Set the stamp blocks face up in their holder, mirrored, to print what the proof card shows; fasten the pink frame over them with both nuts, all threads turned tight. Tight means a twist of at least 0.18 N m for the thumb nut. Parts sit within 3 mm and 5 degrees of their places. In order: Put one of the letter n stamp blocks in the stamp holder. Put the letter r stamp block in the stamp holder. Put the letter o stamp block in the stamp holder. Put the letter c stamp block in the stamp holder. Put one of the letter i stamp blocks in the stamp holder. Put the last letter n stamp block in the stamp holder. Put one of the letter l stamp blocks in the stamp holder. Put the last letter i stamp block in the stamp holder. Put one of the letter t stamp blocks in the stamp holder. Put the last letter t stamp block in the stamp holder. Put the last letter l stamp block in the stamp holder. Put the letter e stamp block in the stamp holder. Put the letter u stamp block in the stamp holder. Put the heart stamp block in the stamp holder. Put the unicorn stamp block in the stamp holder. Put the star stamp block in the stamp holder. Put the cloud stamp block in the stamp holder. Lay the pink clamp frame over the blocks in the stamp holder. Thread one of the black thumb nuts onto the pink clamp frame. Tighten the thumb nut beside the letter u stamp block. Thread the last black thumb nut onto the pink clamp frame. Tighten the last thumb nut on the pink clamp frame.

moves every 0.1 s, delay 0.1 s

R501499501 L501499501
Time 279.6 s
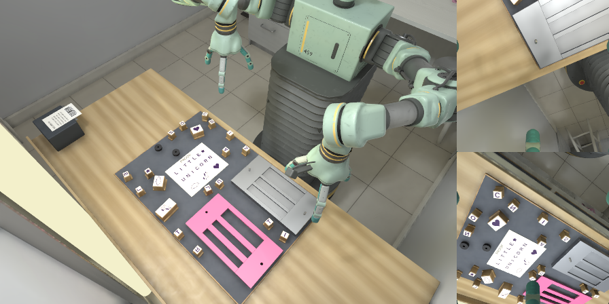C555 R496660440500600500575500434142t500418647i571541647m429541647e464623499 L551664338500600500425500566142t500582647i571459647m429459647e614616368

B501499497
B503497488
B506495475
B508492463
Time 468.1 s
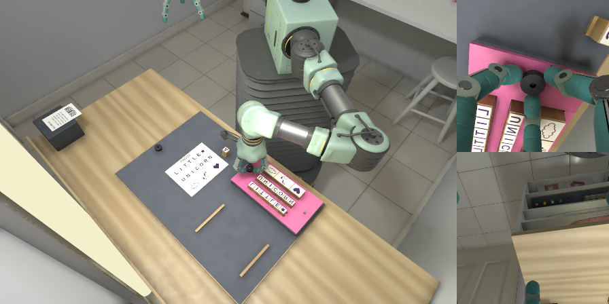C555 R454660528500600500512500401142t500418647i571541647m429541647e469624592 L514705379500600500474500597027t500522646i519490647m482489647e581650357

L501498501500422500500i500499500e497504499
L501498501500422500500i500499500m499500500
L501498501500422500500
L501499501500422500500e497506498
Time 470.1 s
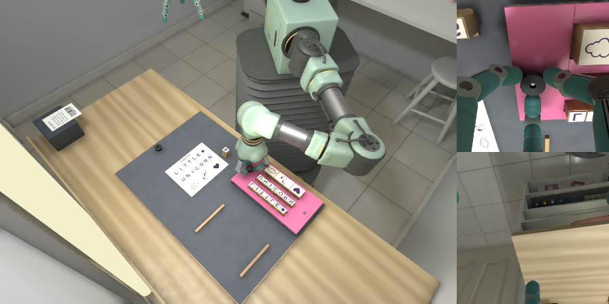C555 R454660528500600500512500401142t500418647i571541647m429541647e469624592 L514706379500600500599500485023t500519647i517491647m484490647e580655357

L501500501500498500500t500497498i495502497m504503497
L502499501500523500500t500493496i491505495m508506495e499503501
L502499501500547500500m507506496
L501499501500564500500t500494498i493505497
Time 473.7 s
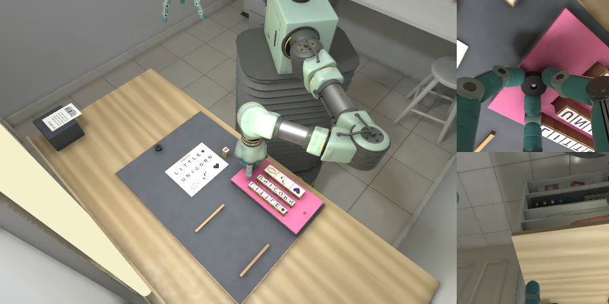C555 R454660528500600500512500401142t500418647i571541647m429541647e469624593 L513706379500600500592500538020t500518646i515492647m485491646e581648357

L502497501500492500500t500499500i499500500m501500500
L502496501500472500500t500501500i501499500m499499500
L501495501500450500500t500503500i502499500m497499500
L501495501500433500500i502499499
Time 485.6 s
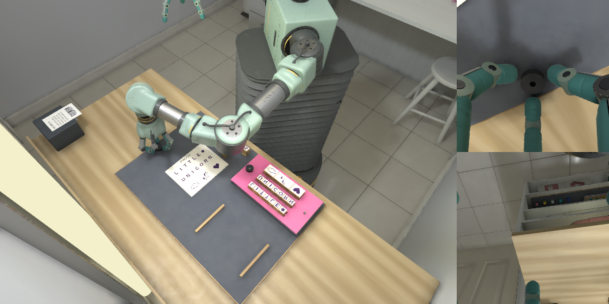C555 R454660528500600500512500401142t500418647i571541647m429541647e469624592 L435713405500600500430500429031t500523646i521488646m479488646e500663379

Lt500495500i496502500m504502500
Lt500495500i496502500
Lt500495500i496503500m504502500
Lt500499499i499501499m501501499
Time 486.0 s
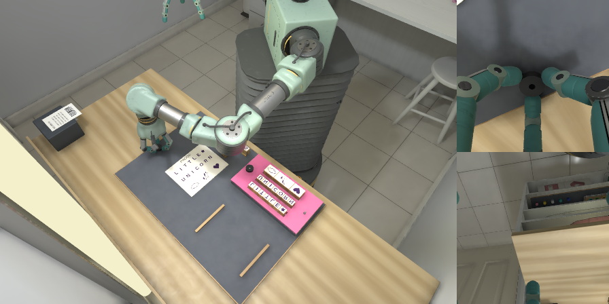C555 R454660528500600500512500401142t500418647i571541647m429541647e469624592 L435713405500600500430500429023t500518647i517489647m482490647e500664379

Lt500496498i495504497m506504497
L501499500t500493496i491506495m509506495
L501497500t500492496i489506495m510506495
L504487499500498500500t500492496i490506495
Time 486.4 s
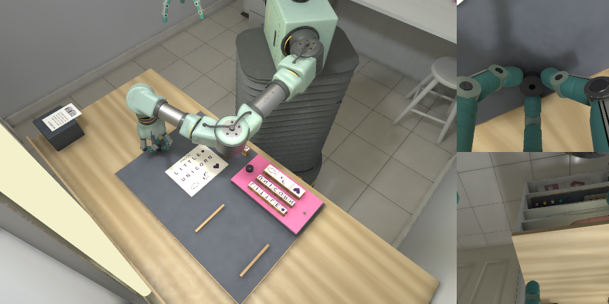C555 R454660528500600500512500401142t500418647i571541647m429541647e469624592 L435713405500600500430500429021t500517646i516490646m484491646e500664379

L508476497500495500500
L517466492500488500500
L527463485499481500500
L538465479500474500500
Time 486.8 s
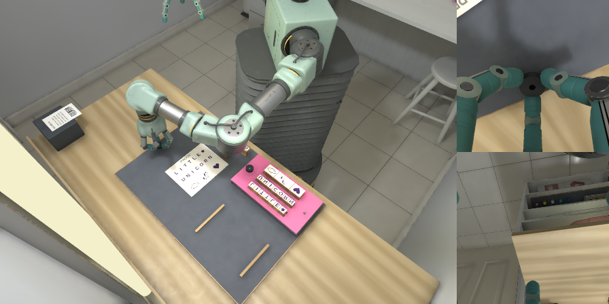C555 R454660528500600500512500401142t500418647i571541647m429541647e469624592 L438706404500600500436500423020t500517646i516490646m484491646e503659375

L546470475500468500500e535486473
L552477472500463500500
L556482470500460500500
L559486468500458499500
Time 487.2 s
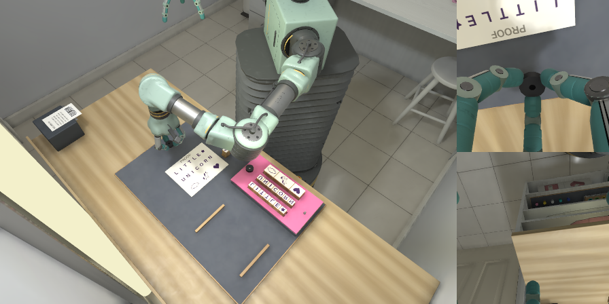C555 R454660528500600500512500401142t500418647i571541647m429541647e469625592 L452697396499600500467500406020t500517646i516490646m484491646e517656366

L561489467500457499500
L563492466500455499500
L565493466500454500500
L566495465500452500500
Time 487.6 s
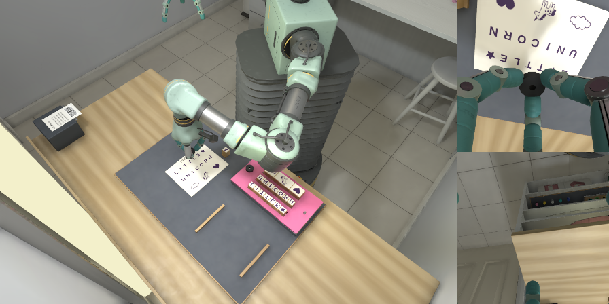C555 R454660528500600500512500401142t500418647i571541647m429541647e469625592 L472694385500600500516500401020t500517646i516490646m484491646e537656358

L568496464500451500500
L568498463500451499500
L568498463500451499500
L566498464500452499500
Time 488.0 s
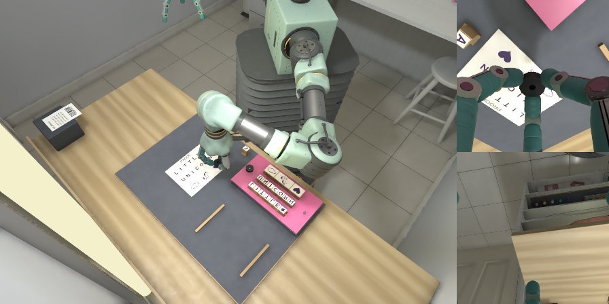C555 R454660528500600500512500401142t500418647i571541647m429541647e469625592 L494693373500600500565500424020t500517646i516490646m484491646e563652355

L564498466500453500500
L562499467500455500500
L560500469500457500500
L557500470500460500500
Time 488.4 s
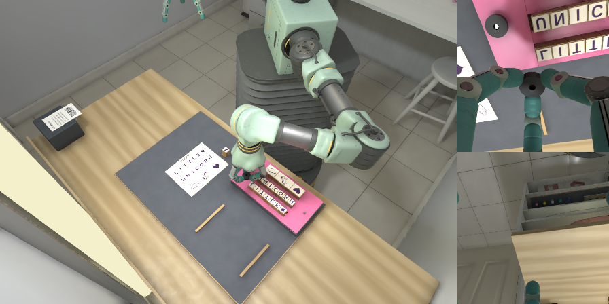C555 R454660528500600500512500401142t500418647i571541647m429541647e469625592 L515693361500600500595500467020t500517646i516490646m484491646e587644360

L553500472500462500500
L550500473500464500500
L548500475500466500500i492507496m509506496
L545501476500468500500e531502516
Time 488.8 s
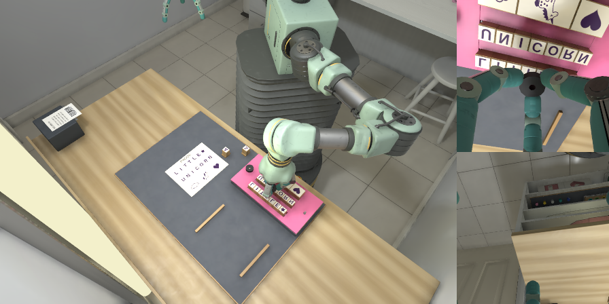C555 R454660528500600500512500401142t500418647i571541647m429541647e469625592 L532693352500600500599500510020t500517646i516490646m484491646e603642366

L542501478500470500500
L538502480500473499500
L534503482500476499500
L528505485499480500500
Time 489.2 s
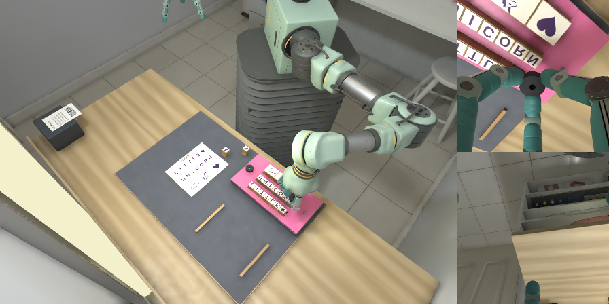C555 R454660528500600500512500401142t500418647i571541647m429541647e469625592 L546694345500600500590500543020t500517646i516491646m484491646e612643371

L523506488499484500500
L515504493499490500500
L508502498
hold
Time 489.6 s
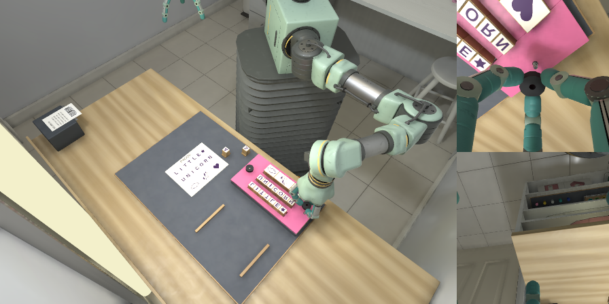C555 R454660528500600500512500401142t500418647i571541647m429541647e469625592 L553696341500600500582500558020t500517646i516491646m484491646e615644374

L501499501
L501498501500500500500
hold
L501502501
L501509501
L500515501
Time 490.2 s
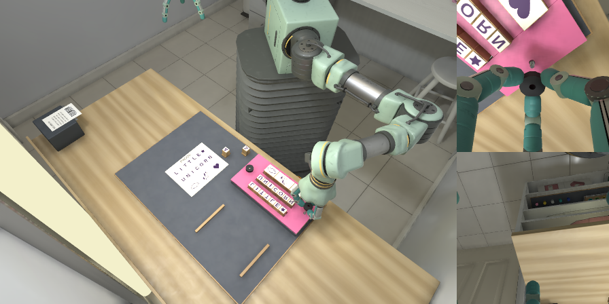C555 R454660528500600500512500401142t500418647i571541647m429541647e469625592 L553697341500600500581500558020t500517646i516491646m484491646e615644374

L500517501i491505496m508507496
L500515501
L501511501
L501508501
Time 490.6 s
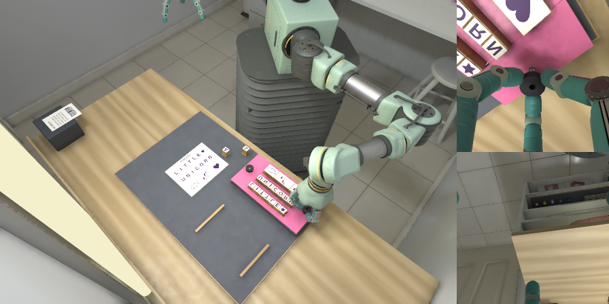C555 R454660528500600500512500401142t500418647i571541647m429541647e469625592 L553703340500600500581500558020t500517646i516490646m484491646e615647374

L501506501
L501504501500513500500e499503499
L501502501500536500500e498496499
L501501501500558500500
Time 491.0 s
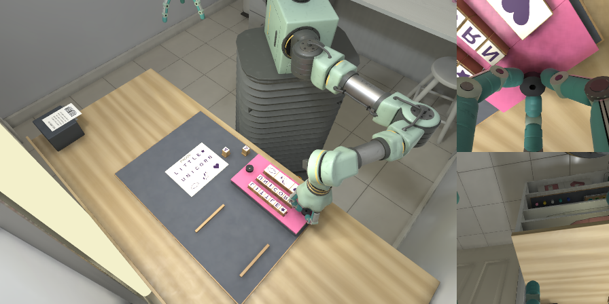C555 R454660528500600500512500401142t500418647i571541647m429541647e469625592 L553705341500600500585500553020t500517646i516490646m484491646e615648374

L501499501500570500500
L501499500500575500500i492507495m509505495e499483501
L501499500500576500500
L500499500500577500500
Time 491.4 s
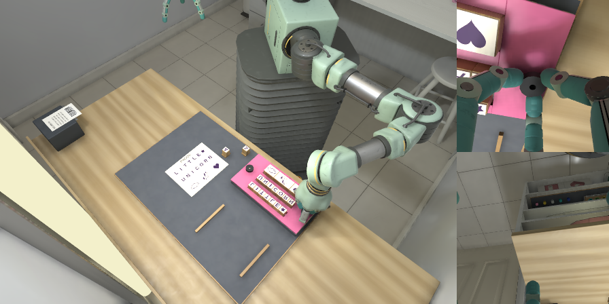C555 R454660528500600500512500401142t500418647i571541647m429541647e469625592 L553706341500600500598500480020t500517646i516490646m483492646e615642374

L501498500500577500500e496484500
L500498501500577500500
L500498501500577501500
L500498501500577501500e497487501
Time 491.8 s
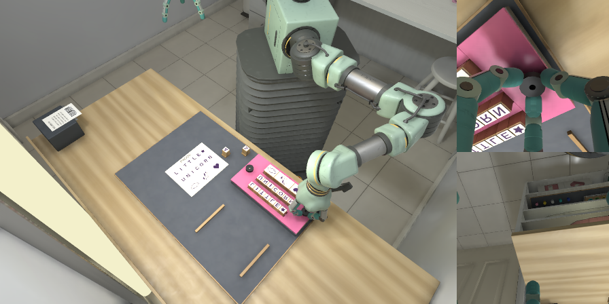C555 R454660528500600500512500401142t500418647i571541647m429541647e469625592 L553706340500600500548500412020t500517646i516490646m484491646e614636374

L500498501500577501500
L500499501500577500500
L501499501499577500500e496489500
L501499501499577500500
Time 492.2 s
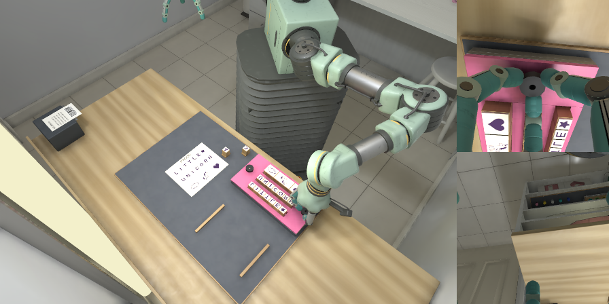C555 R454660528500600500512500401142t500418647i571541647m429541647e469625592 L553706340500600500464500407020t500517646i516490646m484491646e613632375

L501498501500577501500
L501499502500577500500i492508496m509505496e495490500
L501498502500577500500
L501498502500577500500e496493500
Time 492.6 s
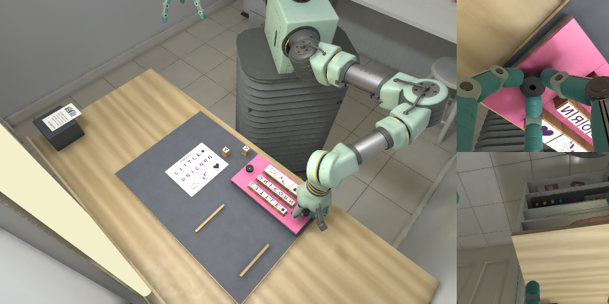C555 R454660528500600500512500401142t500418647i571541647m429541647e469625592 L553706341500600500406500467020t500517646i516490646m484491646e612628375

L501498501500577500500
L501499501500577500500
L501499501500577500500e496492500
L501499501500577500500
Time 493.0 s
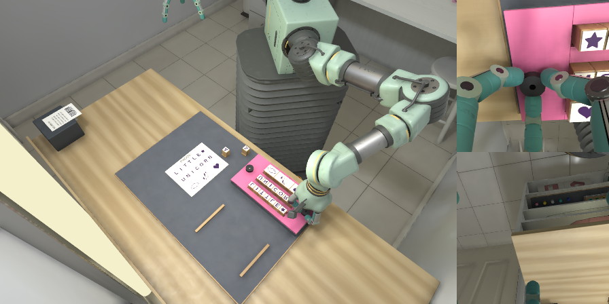C555 R454660528500600500512500401142t500418647i571541647m429541647e469625592 L553706341500600500414500551020t500517646i516491646m484491646e611625375

L501499501500577500500
L501499501500577500500e497494500
L501499501500577500500
L501499501500564500500
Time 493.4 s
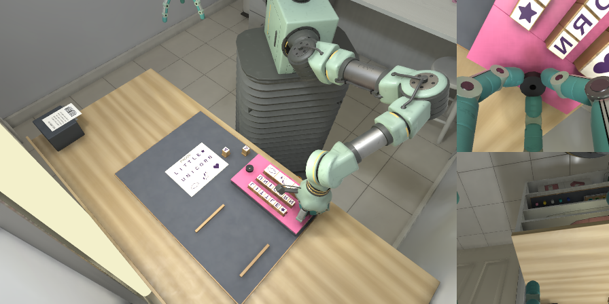C555 R454660528500600500512500401142t500418647i571541647m429541647e469625592 L553706341500600500483500599020t500517646i516491646m484491646e610623376

L501499501500541500500
hold
hold
hold
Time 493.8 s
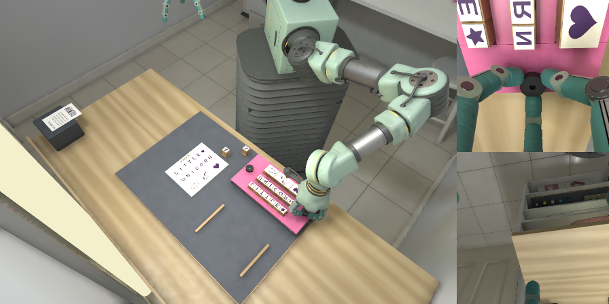C555 R454660528500600500512500401142t500418647i571541647m429541647e469625592 L553706341500600500529500596020t500517646i516491646m484491646e609622376

hold
L501498501500499500500t500494498i494505497m507503497
L501498501500493500500t500498499i498502499m502501499
L501498501500473500500t500501500i501500500m499500500e502505499
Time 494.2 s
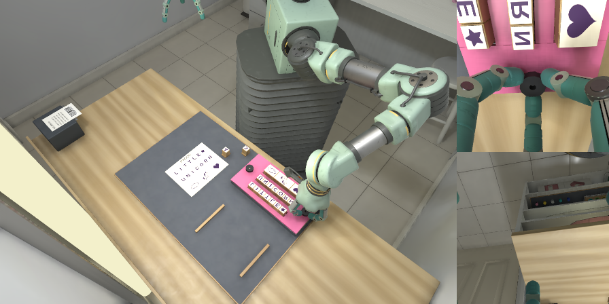C555 R454660528500600500512500401142t500418647i571541647m429541647e469625592 L553706341500600500527500596021t500518646i516491646m484491646e609622376

L501498501500452500500t500502500i502499500m498499500
L501498501500435500500t500502500
L501498501500428500500e502506499
L501498501500425500500
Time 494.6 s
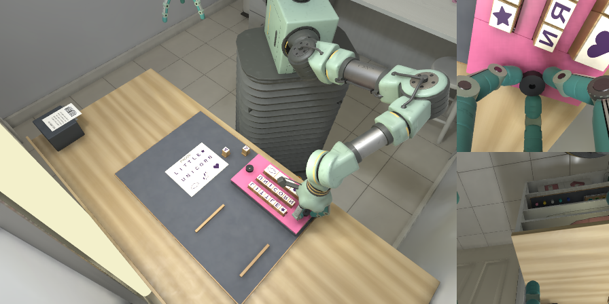C555 R454660528500600500512500401142t500418647i571541647m429541647e469625592 L553706341500600500467500594025t500520646i519490646m482490646e610623376

L501499501500425500500e504510499
L501499501500425500500t500501500
L501499501499425500500
L501498501499425500500t500501500e503510498
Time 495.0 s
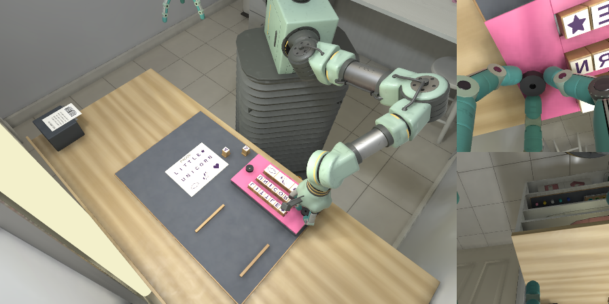C555 R454660528500600500512500401142t500418647i571541647m429541647e469625592 L553706341500600501407500538026t500521646i518490646m482490646e611626375

L501498501500425500500t500501500i501499500
L500498501500425500500m499499500
L501499501500425500500m499499501e502511498
L501499501500425500500
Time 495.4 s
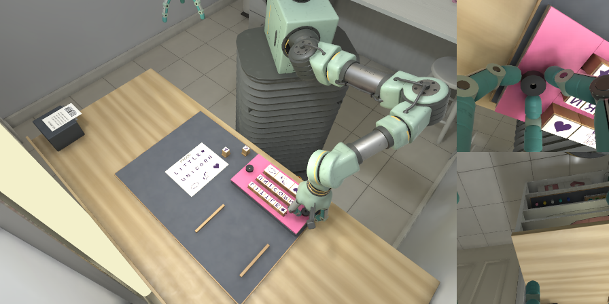C555 R454660528500600500512500401142t500418647i571541647m429541647e469625592 L553706341500600500410500456028t500522646i519489646m481489646e612629375

L501498501500425500500
L501498501500425500500e502513498
L501498501500425500500
L500499501500425500500
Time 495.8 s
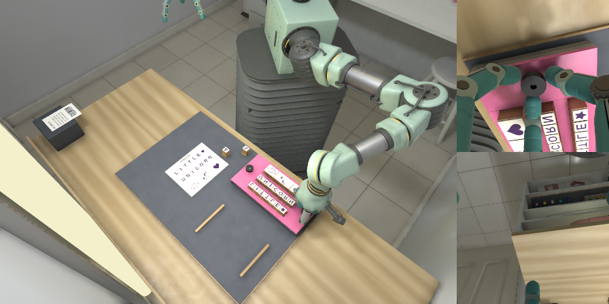C555 R454660528500600500512500401142t500418647i571541647m429541647e469625592 L553706341500600500474500404028t500522646i519489646m481489647e614633375

L500499501500425500500e501514497
L500499501500425500500
L501498501500425500500e501517497
L501498501500425500500
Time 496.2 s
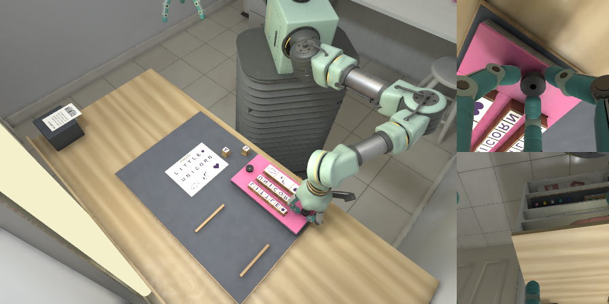C555 R454660528500600500512500401142t500418647i571541647m429541647e469625592 L553706341500600500555500416028t500522646i519489646m481489647e615637375

L501498501500425500500
L501499501500425500500e499516497
L501499501500425500500
L501500501500425500500e501520498
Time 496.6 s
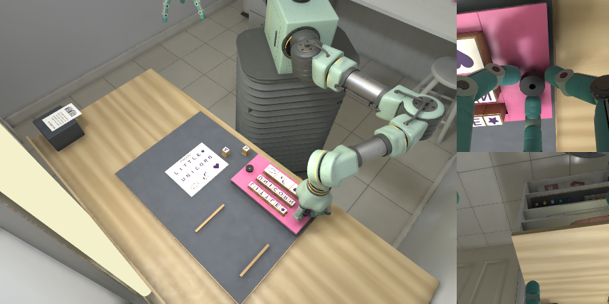C555 R454660528500600500512500401142t500418647i571541647m429541647e469625592 L553706341500600500599500485028t500522646i519489646m481489647e615643374

L501500501500428500500t500496500i497501500m504502500
L501500501500442500500i497502500
L501501501500461500500t500495500i497502500m505503500
Lt500495500i501500500m502501500
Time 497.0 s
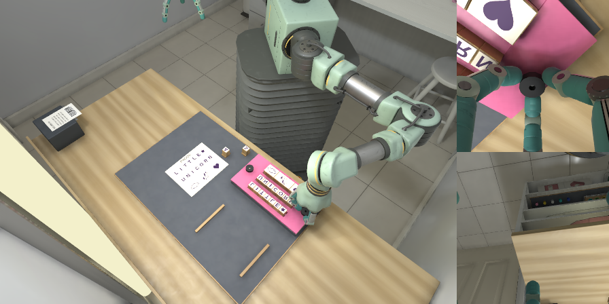C555 R454660528500600500512500401142t500418647i571541647m429541647e469625592 L553706341500600500585500552023t500519647i518490646m484490647e615647374

L501500501500498500500t500498499i497501499m503503498
L500499501500523500500t500496498i493504497m507506496
L500499501500547500500t500493496i488506495m511508494e498492499
L500499501500564500500t500495498i493504497m508505496
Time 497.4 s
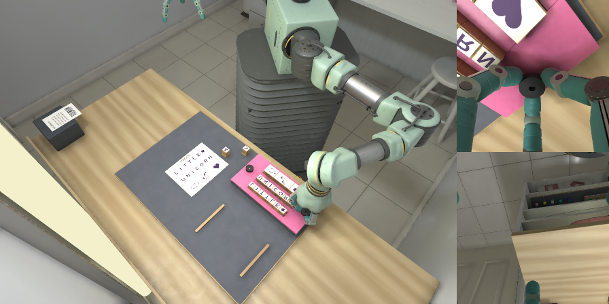C555 R454660528500600500512500401142t500418647i571541647m429541647e469625592 L553706341500600500592500539020t500518646i516490646m484491647e615646374

L501499501500572500500
L501499501500574500500t500494497i495505497
L501498501500574500500m509504496e498484501
L501498501500574500500t500493497i493506496m511505495
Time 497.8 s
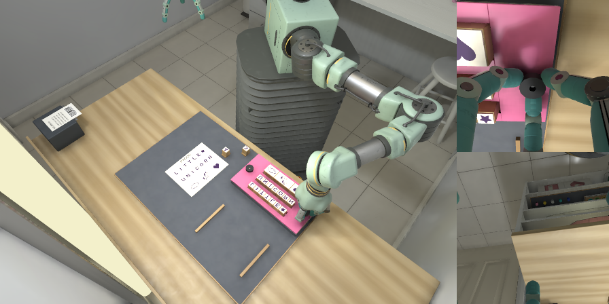C555 R454660528500600500512500401142t500418647i571541647m429541647e469625592 L553706341500600500591500460020t500518646i516490646m484491647e615641374

L501498501500574500500i492507495m512505494
L501498501500574500500t500492496e498487501
L501498501500574500500
L501498501500574501500i492507496
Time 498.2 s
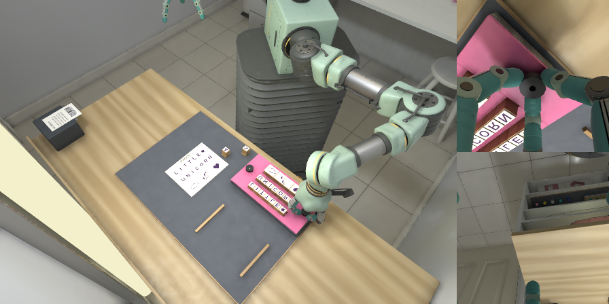C555 R454660528500600500512500401142t500418647i571541647m429541647e469625592 L553707341500600500532500405020t500518646i516490646m485491646e614636374

L501498501500574501500e497487501
L501498501500573501500
L501498501499573500500e496490500
L501498501499574500500
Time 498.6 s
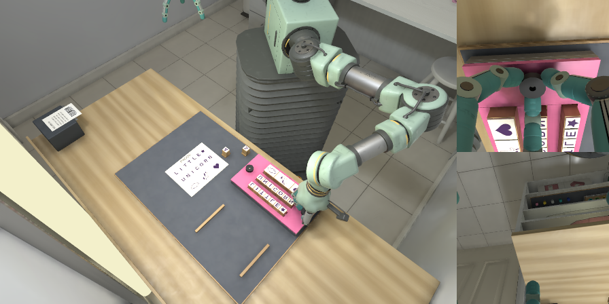C555 R454660528500600500512500401142t500418647i571541647m429541647e469625592 L553707341500600500452500412020t500518646i516490646m485491646e613632375

L501498501499574500500
L501498501500574500500e495490500
L501498501500574500500
L501498501500574500500
